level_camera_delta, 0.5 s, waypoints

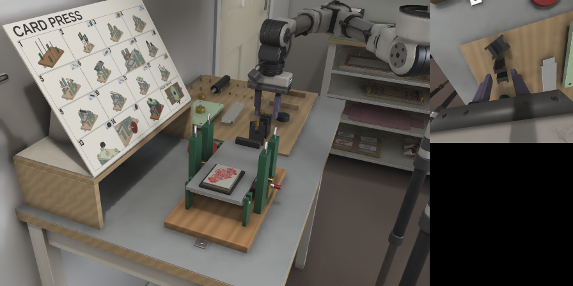R 162 469 1035, 0 100 0, -92 0 40, 41. Base. Camera 550, 2 48 88, 100 -4 0

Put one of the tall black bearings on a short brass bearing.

R500527500500500500500 B500500500
